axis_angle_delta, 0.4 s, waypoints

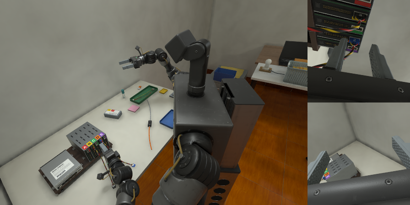R 481 -438 429, 88 48 -7, 47 -88 -7, 110. L 522 20 131, 73 -68 -1, 0 -1 100, 40. Base. Camera 139 515 813, 12 -80 -59, -99 -11 -6

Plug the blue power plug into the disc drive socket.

right position: 0.0 0.0 0.0
left position: 2.6 -4.5 -0.7; rotation: -0.96 -0.27 0.05 0.7
base: 0.0 0.0 0.0
